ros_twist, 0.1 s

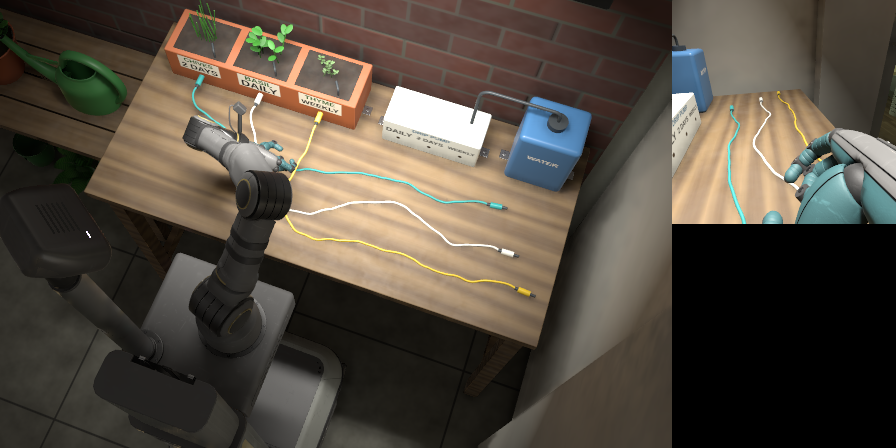R 455 23 978, 62 -36 -69, -50 -86 0, 17, tips 13 19 90, 14 61 92, 6 36 62. Base. Camera -266 -383 2570, 35 14 -93, 35 -94 -1

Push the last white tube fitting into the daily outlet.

twist: {linear: {x: 0.000, y: 0.000, z: 0.000}, angular: {x: 0.00, y: 0.00, z: 0.00}}
gripper: {position: 0.018}
thumb: {thumb_x: 0.000, thumb_y: 0.000, thumb_z: 0.000}
index: {index_x: 0.000, index_y: 0.000, index_z: 0.000}
middle: {middle_x: 0.000, middle_y: 0.000, middle_z: 0.000}
cmd_vel: {linear: {x: 0.035, y: -0.298}, angular: {z: 0.01}}
